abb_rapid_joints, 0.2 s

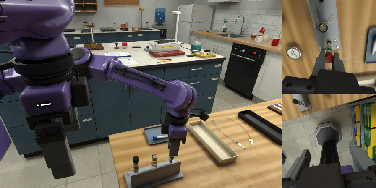R joints 143 34 73 114 101 107 -142, 351 -74 336, 0 0 -100, 0 -100 0, 94. L joints 101 6 64 51 -37 -94 -129, 629 60 114, 0 0 -100, 29 96 0, 20. Torso joints 768. Camera 418 -308 544, 22 86 -47, 97 -25 0
T_ROB_R: MoveAbsJ [143.3,34.5,73.5,114.0,101.2,107.3,-141.9], vmax, fine, tool0;
T_ROB_R: g_MoveTo 94.0;
T_ROB_L: MoveAbsJ [101.0,6.0,64.3,50.8,-37.2,-94.4,-128.5], vmax, fine, tool0;
T_ROB_L: g_MoveTo 19.7;
Set_torso [767.8];

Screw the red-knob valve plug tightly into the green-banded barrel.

T_ROB_R: MoveAbsJ [143.3,34.4,73.5,114.0,101.3,107.3,-141.9], vmax, fine, tool0;
T_ROB_L: MoveAbsJ [99.5,6.8,67.6,50.8,-39.9,-96.1,-150.3], vmax, fine, tool0;
T_ROB_L: g_MoveTo 13.3;
